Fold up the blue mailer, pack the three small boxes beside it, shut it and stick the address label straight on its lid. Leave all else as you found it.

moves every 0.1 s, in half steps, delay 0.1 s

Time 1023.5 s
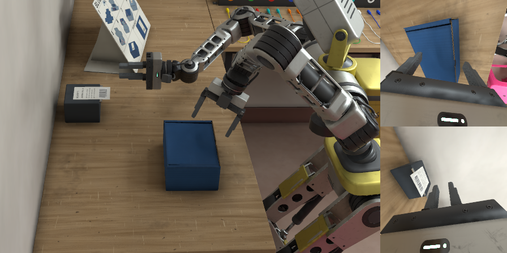C535 R462733662400500491500400500024e563711718 L532742604463593496588534468100e561649548

hold
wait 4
R503540501
R504580502
R500592500499498498500 L500500500
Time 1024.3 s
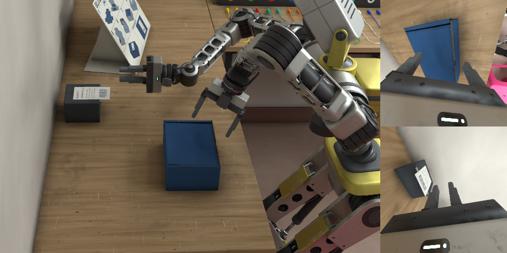C535 R463739662400500491500400500024e563713718 L532742604463593496588534468100e561649548

R493576500
R477548497
R461522497
R459508496
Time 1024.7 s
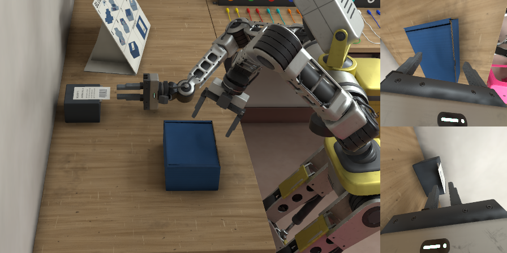C535 R459752662400500490500400500024e560720714 L533742604463593496588534468100e561649548

R466502497
R481498499
hold
R500500500
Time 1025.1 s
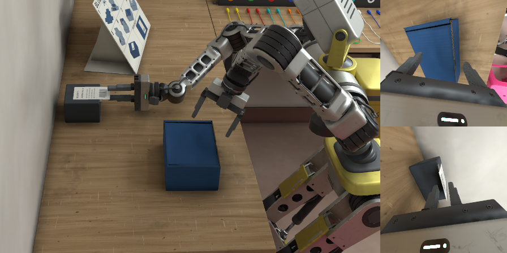C535 R453753662400500490500400500024e556721710 L532742604463593496588534468100e561649548

R500500500500500500476
hold
hold
hold
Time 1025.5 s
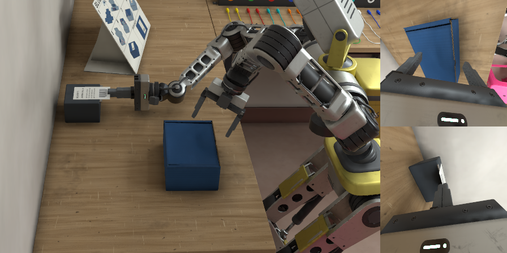C535 R453753662400500490500400500000e556721710 L532742604463593496588534468100e561649548

hold
hold
R500472500 L498496480498514497500
R501446497 L495492459495528491460
R508440486 L494492448494534490460
